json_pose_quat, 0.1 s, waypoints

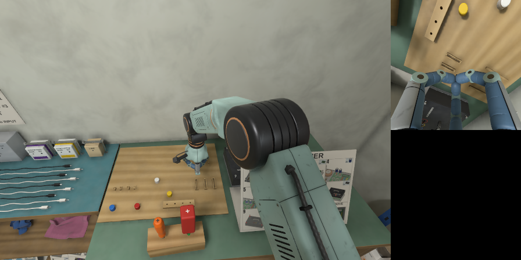R 551 195 114, -1 -1 -100, 100 7 -1, 3, tips 0 -10 133, 9 4 132, -8 5 133. Base. Camera 55 209 762, 75 -1 -66, -2 -100 0
{"arm": {"position": [0.551, 0.195, 0.114], "rotation": [0.001, -0.681, -0.732, 0.006], "gripper": 0.003, "thumb": [0.000, -0.010, 0.133], "index": [0.009, 0.004, 0.132], "middle": [-0.008, 0.005, 0.133]}, "base": [0.000, 0.000, 0.000]}

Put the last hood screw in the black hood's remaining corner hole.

{"arm": {"position": [0.579, 0.146, 0.122], "rotation": [0.001, -0.664, -0.748, 0.003], "gripper": 0.000, "thumb": [0.000, -0.006, 0.131], "index": [0.006, 0.002, 0.131], "middle": [-0.003, 0.001, 0.129]}}
